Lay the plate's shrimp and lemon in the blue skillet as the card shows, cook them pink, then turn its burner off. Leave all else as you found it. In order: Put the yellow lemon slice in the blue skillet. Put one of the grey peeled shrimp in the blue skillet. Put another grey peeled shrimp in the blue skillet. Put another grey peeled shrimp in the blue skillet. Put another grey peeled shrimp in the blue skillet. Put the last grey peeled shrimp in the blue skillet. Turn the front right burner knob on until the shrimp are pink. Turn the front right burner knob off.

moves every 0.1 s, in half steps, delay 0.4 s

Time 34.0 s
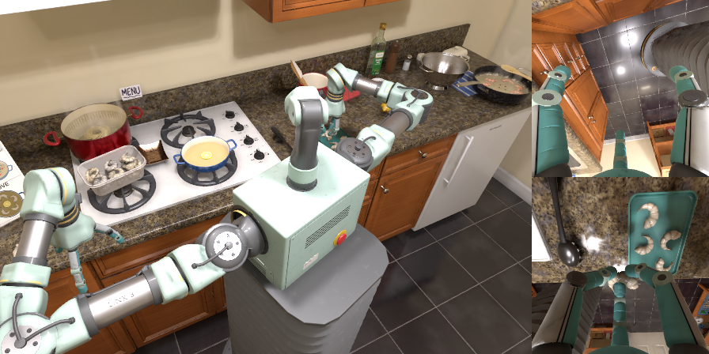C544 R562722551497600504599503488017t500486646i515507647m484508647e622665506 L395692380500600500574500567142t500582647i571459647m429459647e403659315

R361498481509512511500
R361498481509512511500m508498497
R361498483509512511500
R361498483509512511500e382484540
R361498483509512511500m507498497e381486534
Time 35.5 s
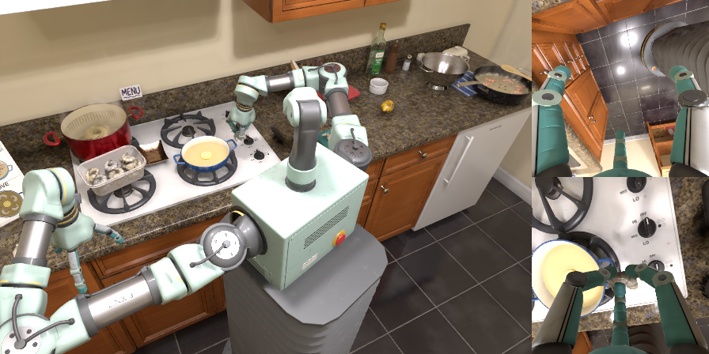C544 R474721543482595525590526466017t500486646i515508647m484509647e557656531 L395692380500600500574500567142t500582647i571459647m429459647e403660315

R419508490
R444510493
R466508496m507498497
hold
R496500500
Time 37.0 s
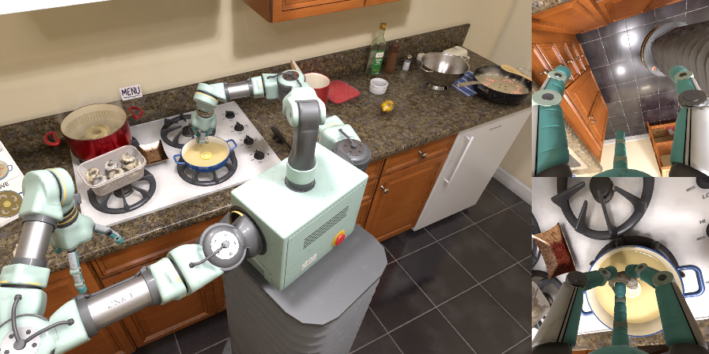C544 R441723540479593529588531464017t500486646i515508647m484509647e524660524 L395692380500600500574500567142t500582647i571459647m429459647e403660315

R498516504
R495534509
R490548513500502500500
R490550515
R492542513
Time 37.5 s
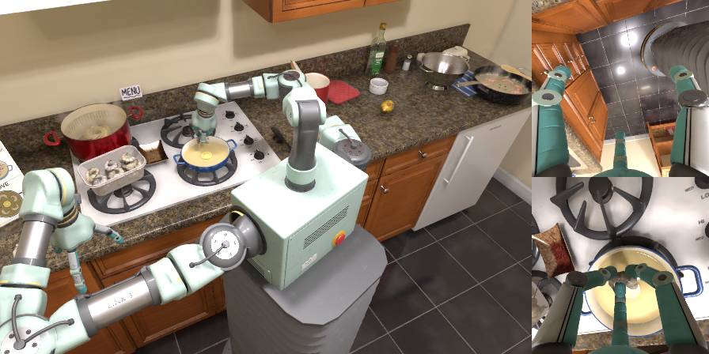C544 R442724540479593529588531464017t500486646i515508647m484509647e525660524 L395692380500600500574500567142t500582647i571459647m429459647e403660315

R495532509
R499516506
R502506502
hold
hold
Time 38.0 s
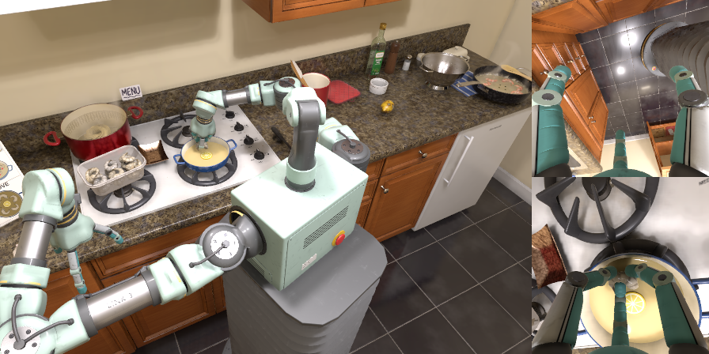C544 R439733543479594529588531463017t500486646i515508647m484509647e522666523 L395692380500600500574500567142t500582647i571459647m429459647e403660315

Ri496500499m505498498
Rt500500499i499500500m502499500
Rt500499500i501500500m499500500
Rt500498500i502501500m498501500
Rt500496501i503502500m497502500
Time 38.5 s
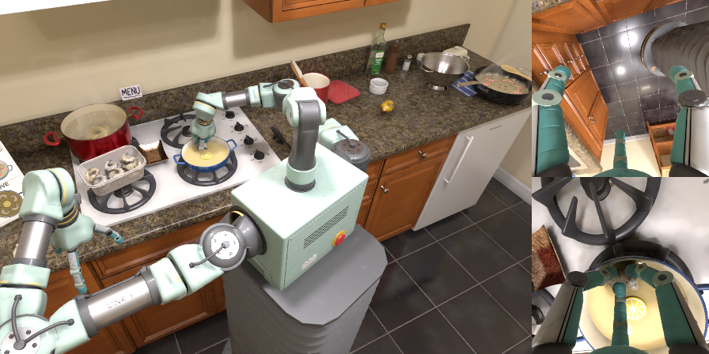C544 R439735543479593529588531463017t500486646i515508647m485509647e521668523 L395692380500600500574500567142t500582647i571459647m429459647e403660315

Rt500496501
Rt500496501i501502500m499501500
Rt500497500
R504492498
R509470491
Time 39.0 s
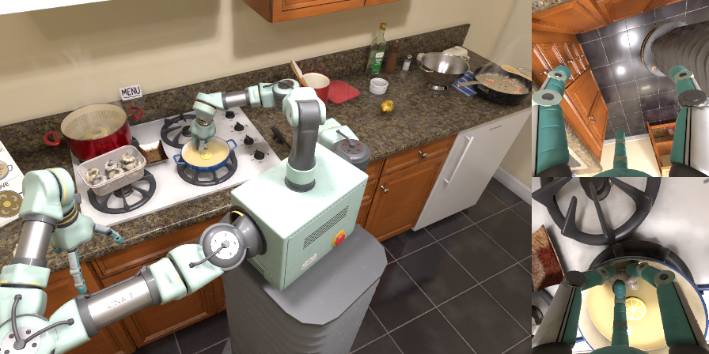C544 R439735543479593529588531463023t500483646i518509647m482510647e521668523 L395692380500600500574500567142t500582647i571459647m429459647e403660315

R520444484
R551428482
R585428484
R616446494498496498500
R633466502495496495500
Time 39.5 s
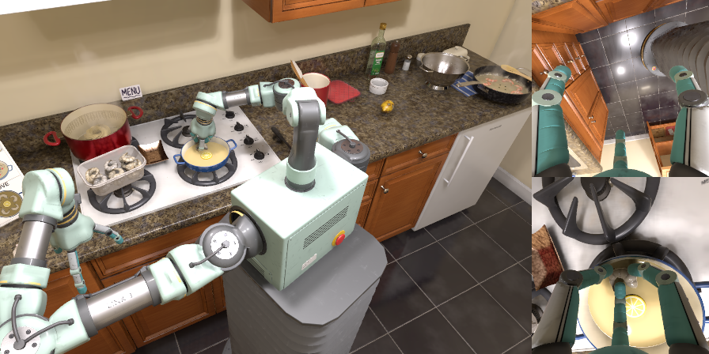C544 R439733543479593529588531463026t500479646i518510647m482510647e522667523 L395692380500600500574500567142t500582647i571459647m429459647e403660315

R642482509493494493500
R642490511491492491500
R643496513491490491500
R643498513491490489500
R643498513491492491500
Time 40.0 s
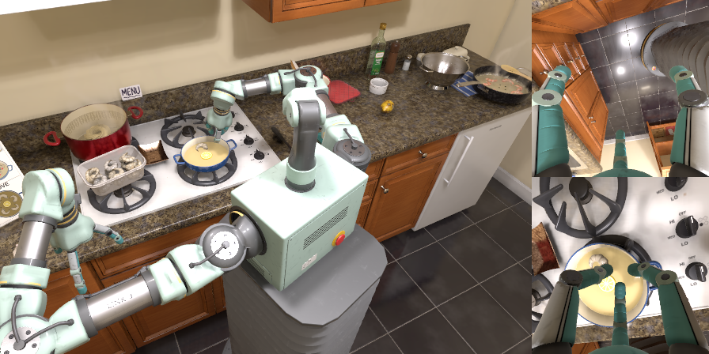C544 R458721541480594528588530464026t500479646i518510647m482510647e538658529 L395692380500600500574500567142t500582647i571459647m429459647e403660315

R643498513491492491500
R643498513491492491500
R643498513491492491500
R641498513491492491500
R641496515491490491500
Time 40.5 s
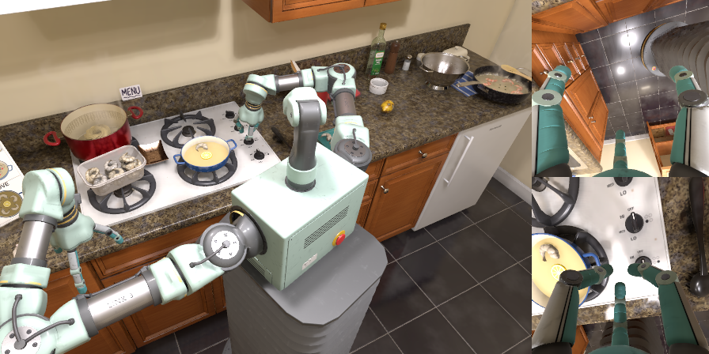C544 R488721543484596521592522468026t500479646i518510647m482510647e565657531 L395692380500600500574500567142t500582647i571459647m429459647e403660315

R641498513491490491500
R641498513491490491500
R641498513491492491500
R641498513493492491500
R641498513491492491500
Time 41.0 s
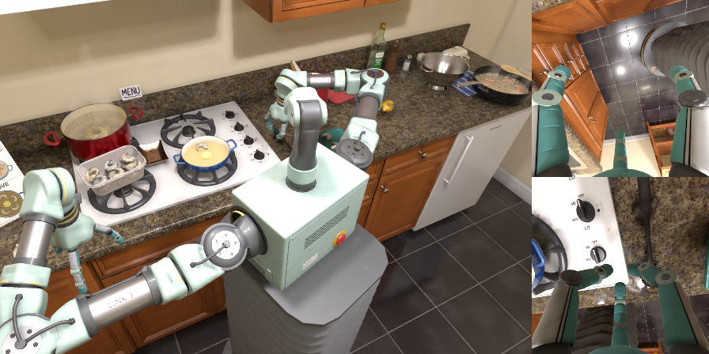C544 R517721546489598514595515473026t500479646i518510647m482510647e591658525 L395692380500600500574500567142t500582647i571459647m429459647e403660315

R641498513491490491500
R641498513491490491500
R641500513491490491500
R641504513493492493500
R639512513493492493500
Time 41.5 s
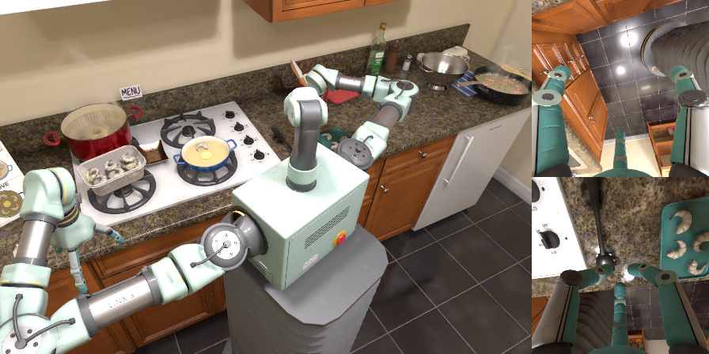C544 R547721548494600507597508478026t500479646i518510647m482510647e612662514 L395692380500600500574500567142t500582647i571459647m429459647e403660315

R633526512
R622540511
R598556508
R570564505e520518472
R540558501e507514489
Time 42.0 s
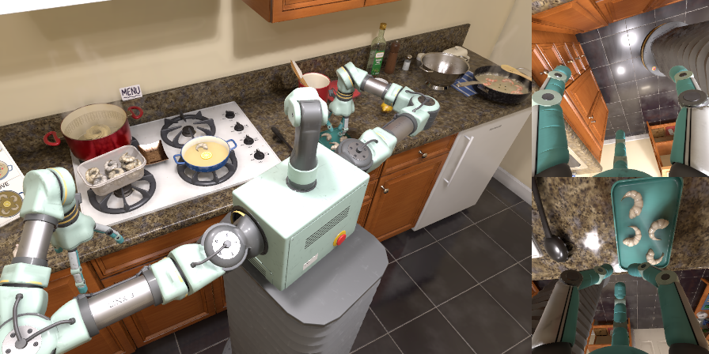C544 R576722551498600501599502484026t500479646i518510647m482510647e626668502 L395692380500600500574500567142t500582647i571459647m429459647e403660315

R518544500e503512494
R506526499
R502510498500500500500
hold
hold
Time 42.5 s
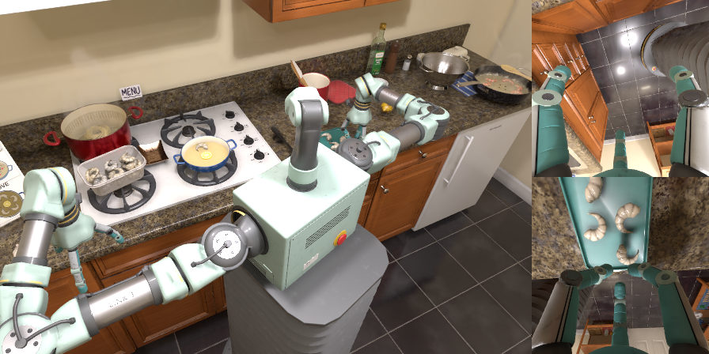C544 R593734552499600500599501485026t500479646i518510647m482510647e632672494 L395692380500600500574500567142t500582647i571459647m429459647e403660315

hold
R500498498
R500500498t500496500i503502499m497502499
R498508498500502500500
R498518496500506498500i503502500m497502500
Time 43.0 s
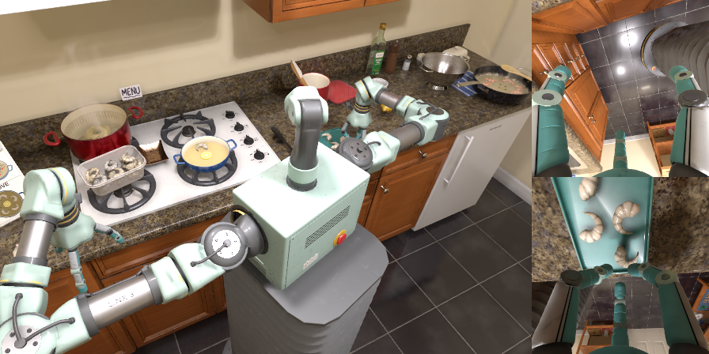C544 R593736552499600500599501485026t500479646i518510647m482510647e633672494 L395692380500600500574500567142t500582647i571459647m429459647e403660315

R498526496500508498500
R498532498500508498500
R500534498
R500536498
R500532498
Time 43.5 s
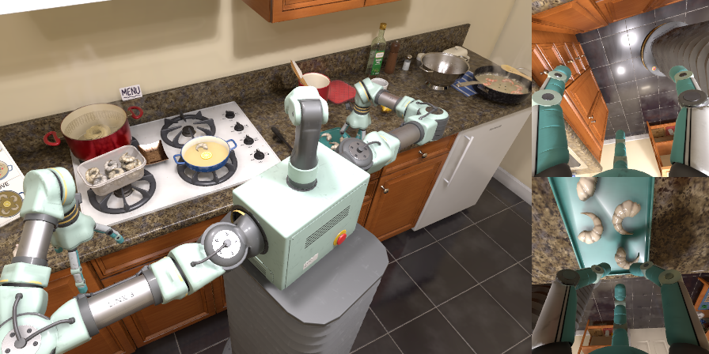C544 R593739552500600500599500484033t500475647i521512646m479512646e632672494 L395692380500600500574500567142t500582647i571459647m429459647e403660315

R500526498
R498516502
R495506507
R493500511
R492496513
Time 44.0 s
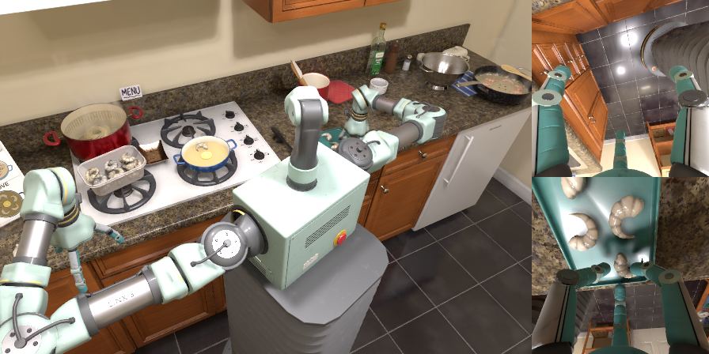C544 R593746552501600500598499481034t500475647i521512647m479512647e631672495 L395692380500600500574500567142t500582647i571459647m429459647e403660315

R495496507
hold
R501500494
R505502491
R505504491
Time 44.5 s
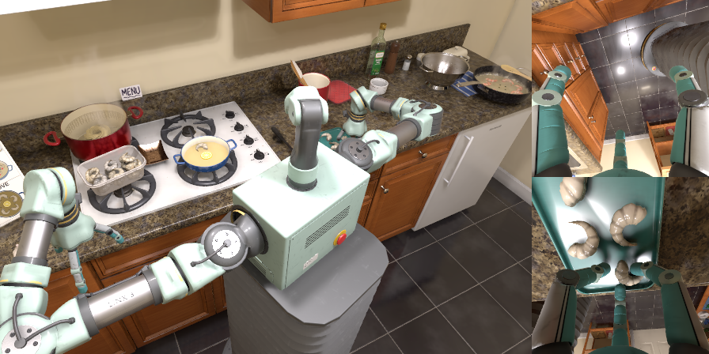C544 R592748554501600500598499481034t500475647i521512647m479512647e630671497 L395692380500600500574500567142t500582647i571459647m429459647e403660315

R505506495
hold
R500502498
hold
hold
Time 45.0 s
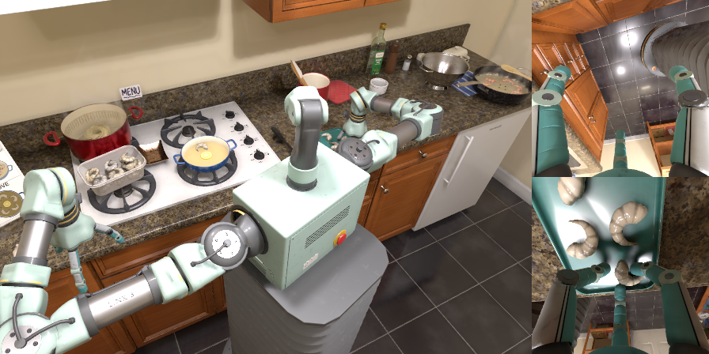C544 R592748554501600500598499481034t500475647i521512647m479512647e630671497 L395692380500600500574500567142t500582647i571459647m429459647e403660315

hold
hold
Rm499501500
R498498496
hold
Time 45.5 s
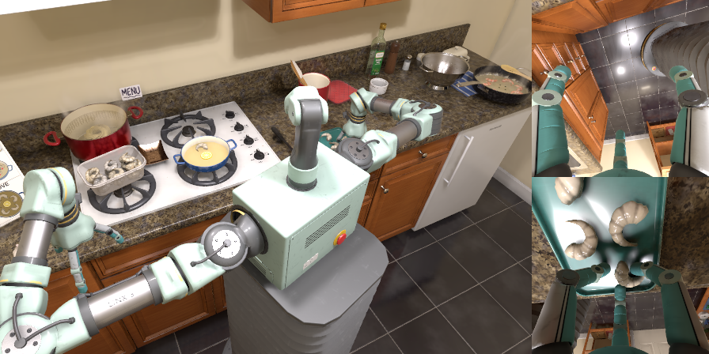C544 R592749554501600500598499481034t500475647i521512647m479512647e630671497 L395692380500600500574500567142t500582647i571459647m429459647e403660315

hold
hold
Rt500504500i496498500m502498500
Rt500505500i495497500m503497500
Rt500505500m504497500
